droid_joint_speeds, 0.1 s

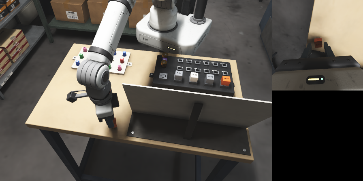R joints -10 51 67 5 65 -124, 715 133 57, -6 7 -100, -74 -67 0, 42. Torso joints 483. Base. Camera 1002 433 679, -54 -36 -76, -53 85 -2

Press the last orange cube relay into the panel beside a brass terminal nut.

[0.00, 0.06, 0.08, 0.01, -0.14, -0.01, 0.65, 0.000, 0.000, 0.000, 0.00]
